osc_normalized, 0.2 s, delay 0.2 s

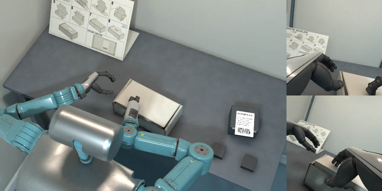R 472 80 901, 37 43 -82, 91 2 42, 45, tips 15 17 124, 21 78 125, 4 77 125. L 519 193 929, 43 -74 -52, -90 -38 -21, 40, tips 15 -19 125, 21 -74 125, 4 -74 126. Base. Camera -263 -436 2454, 45 27 -85, 50 -87 -1

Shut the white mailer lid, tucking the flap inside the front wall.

[-0.076, -0.006, -0.024, 0.001, -0.001, -0.080, 0.05, 0.000, 0.000, 0.000, 0.000, 0.000, 0.000, 0.000, 0.000, 0.000, 0.000, 0.000, 0.000, 0.000, 0.000, 0.000, 0.16, 0.000, 0.000, 0.000, 0.000, 0.000, 0.000, 0.000, 0.000, 0.000, 0.000, 0.000, 0.000]
